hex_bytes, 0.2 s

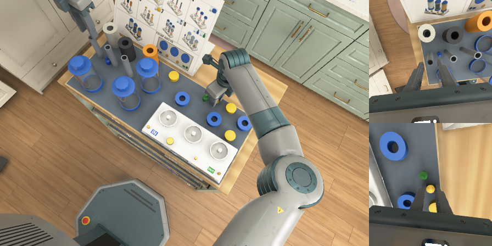R 164 760 338, 0 100 0, 75 0 66, 25. L -304 624 532, 0 100 0, 83 0 -55, 40. Base. Camera 785, 5 95 30, 100 -5 0

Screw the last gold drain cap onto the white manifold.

800800800800800800FFF800800800800800800AFB800800800
